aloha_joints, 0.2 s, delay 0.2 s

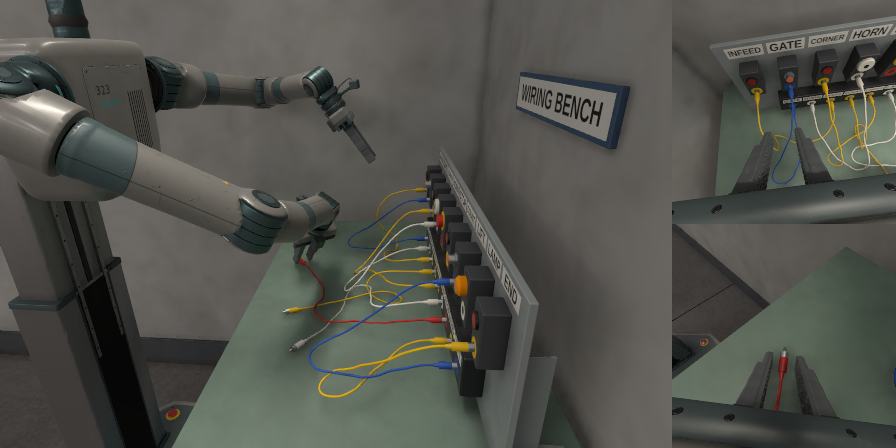R joints 57 -12 -97 64 92 -55 -59, 404 317 25, -36 47 -81, 80 61 0, 34. L joints 62 72 -60 125 58 -76 53, 610 409 321, 57 1 -82, 2 -100 0, 34. Torso joints 858. Base. Camera 667 -794 607, -13 91 -38, 99 12 -3
[1.084, 1.256, -1.040, 2.174, 1.008, -1.320, 0.919, 0.27, 1.002, -0.201, -1.691, 1.124, 1.604, -0.954, -1.036, 0.27, 0.858, 0.000, 0.000, 0.000]

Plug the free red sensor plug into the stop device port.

[1.084, 1.256, -1.040, 2.173, 1.008, -1.320, 0.919, 0.27, 0.987, -0.206, -1.693, 1.100, 1.600, -0.949, -1.056, 0.27, 0.858, 0.000, 0.000, 0.000]
